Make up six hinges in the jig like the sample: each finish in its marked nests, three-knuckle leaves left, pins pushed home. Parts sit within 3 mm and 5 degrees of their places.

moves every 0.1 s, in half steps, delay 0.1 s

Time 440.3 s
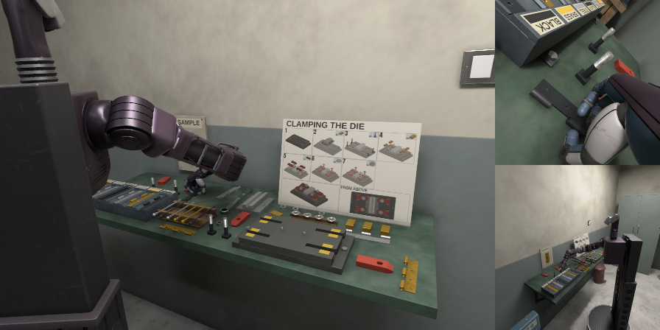C517 R439621536497600502411496545011t515522590i515556591m506537562r492534555l482533550e479568464

R499506499
hold
R499504499499500499500
Ri500501501
Ri499501502
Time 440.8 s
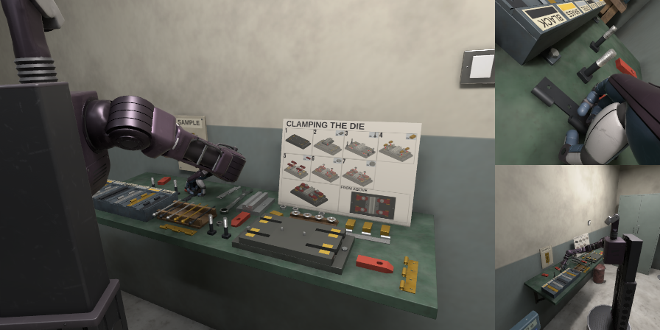C517 R439622536497600502411496545011t515522590i515555590m506537562r492534555l482533550e478569464

Ri499502502
Rt500505501i500497502
Rt500505500i500496501
R500504497t500504500
Rt500502500i500496501
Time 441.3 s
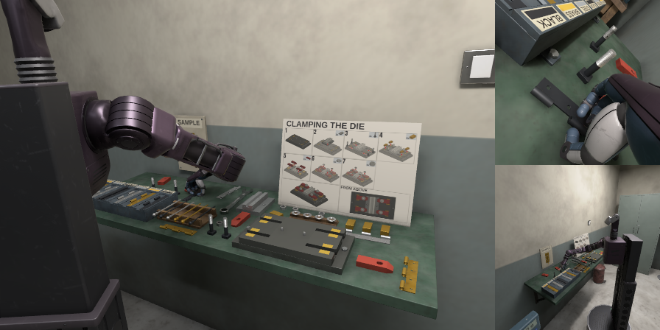C517 R439622536497600502411496545006t515526591i515553591m506537562r492534555l482533550e478569464

Ri500496501
Rt500497500
Ri500497502
Rt500501499i500500501
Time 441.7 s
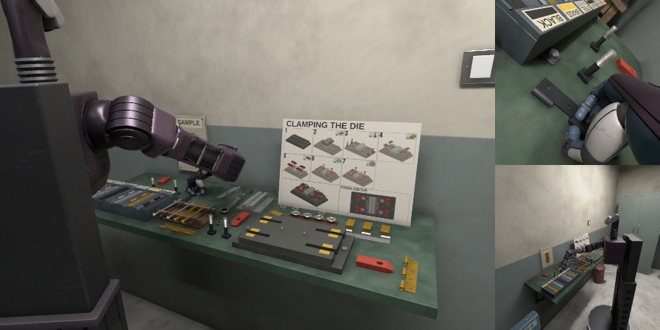C517 R439622536497600502411496545002t515527591i516548590m506537562r492534555l482533550e478569464

Rt500505498i500499499m500500499r500500499l500500499
Rt500506498i500498499m500500497r500500497l500500498
hold
Rt500504499m500500497r500500497l501500498
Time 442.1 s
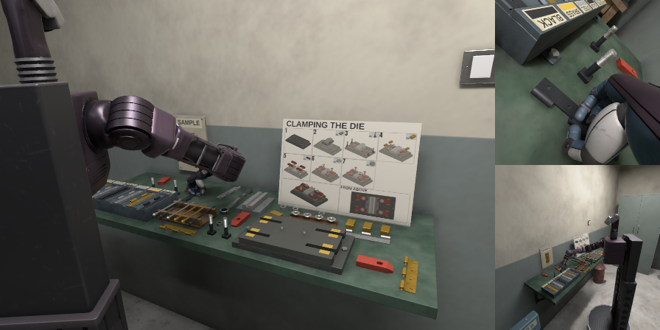C517 R439622536497600502411496545001t515529589i516547590m506537561r492534554l482533549e478569464

Ri501497499m500500497l501500498
Rr500500498
Rt501504499i501496499m500500497r500500498l500500498
Ri500496499r500500498
